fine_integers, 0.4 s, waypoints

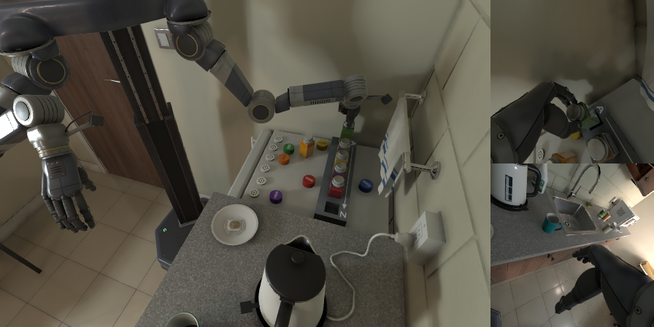R 425 -158 302, 0 0 -100, 100 0 0, 96, tips 15 -12 123, 21 106 124, 4 106 125, -13 107 122, -28 104 102. L 240 733 155, 0 0 -100, 77 -64 0, 32, tips 15 -23 124, 24 -70 126, 6 -69 125, -10 -43 56, -22 -42 51. Base. Camera 910 113 791, -68 18 -71, 32 94 -7
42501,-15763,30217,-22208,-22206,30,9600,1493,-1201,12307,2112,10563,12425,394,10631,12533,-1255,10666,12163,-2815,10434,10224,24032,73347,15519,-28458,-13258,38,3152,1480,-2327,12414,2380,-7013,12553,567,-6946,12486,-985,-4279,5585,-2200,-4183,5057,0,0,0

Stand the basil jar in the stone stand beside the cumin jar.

42510,-15777,30211,-22209,-22204,7,9600,1492,-1200,12307,2112,10562,12425,393,10631,12533,-1256,10666,12164,-2816,10434,10224,24112,73235,14086,-28406,-13373,55,1665,1703,-4528,11816,2224,-5812,12253,620,-6040,12154,-998,-4216,5617,-2147,-4143,5083,3,-3,-3
